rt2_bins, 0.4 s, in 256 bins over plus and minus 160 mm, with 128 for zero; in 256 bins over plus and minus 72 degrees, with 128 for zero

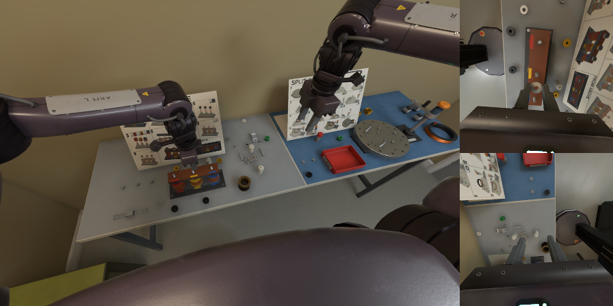R 455 -354 312, 0 0 -100, -100 0 0, 43. L 475 32 174, 0 0 -100, 100 -1 0, 23. Base. Camera 127 -20 712, 55 -14 -82, -24 -97 0

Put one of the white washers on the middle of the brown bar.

0 128 128 128 128 128 128 155 128 134 115 128 128 128 216 128 128 128
